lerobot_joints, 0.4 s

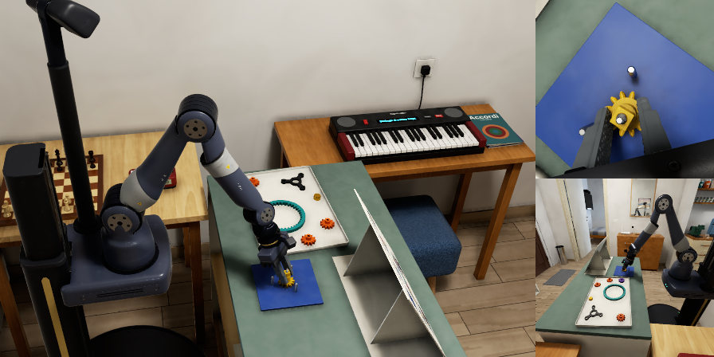R joints 12 40 107 -44 14 -113, 496 -133 40, 33 -25 -91, -61 -79 -1, 27. Torso joints 509. Base. Camera 140 -1382 1378, 18 77 -61, 98 -21 3
{"j1.pos": 12.1, "j2.pos": 40.2, "j3.pos": 106.9, "j4.pos": -43.9, "j5.pos": 14.4, "j6.pos": -113.2, "grip.pos": 24, "t1.pos": 509.4, "forward.pos": 0.0, "left.pos": 0.0, "turn_left.pos": 0.0}

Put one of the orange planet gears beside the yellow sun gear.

{"j1.pos": 11.8, "j2.pos": 33.3, "j3.pos": 106.1, "j4.pos": -29.6, "j5.pos": 20.7, "j6.pos": -127.9, "grip.pos": 24, "t1.pos": 509.4, "forward.pos": 0.0, "left.pos": 0.2, "turn_left.pos": 0.0}
